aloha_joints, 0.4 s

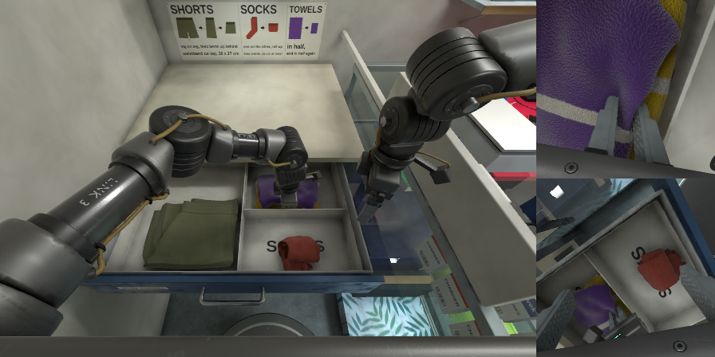R joints 117 33 -113 132 -69 12 117, 410 -222 284, -1 0 -100, -93 36 1, 108. L joints 80 -11 -112 66 -62 -11 78, 545 -69 62, 21 -7 -98, -98 -1 -20, 17. Torso joints 679. Base. Head 0 52. Camera 126 0 707, 62 0 -78, 0 -100 0
[1.402, -0.194, -1.953, 1.146, -1.075, -0.199, 1.360, 0.15, 2.042, 0.582, -1.980, 2.299, -1.210, 0.208, 2.042, 0.98, 0.679, 0.000, 0.000, 0.000, -0.001, 0.901]

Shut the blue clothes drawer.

[1.403, -0.211, -1.940, 1.064, -1.107, -0.091, 1.309, 0.26, 2.042, 0.581, -1.980, 2.298, -1.210, 0.208, 2.042, 0.98, 0.679, 0.000, 0.000, 0.000, -0.001, 0.900]
